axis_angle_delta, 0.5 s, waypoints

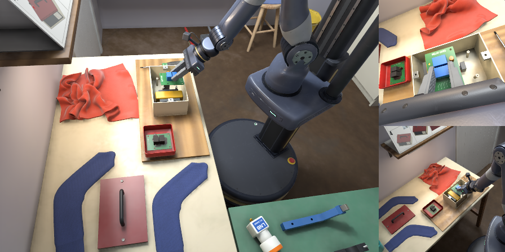R 437 -225 148, 66 -27 -70, -41 -91 -3, 27. Base. Camera 857 418 843, -38 -47 -80, -83 55 8

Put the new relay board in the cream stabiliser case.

position: -1.0 -5.2 -0.8; rotation: -0.59 0.80 -0.03 2.0; gripper: 0.0
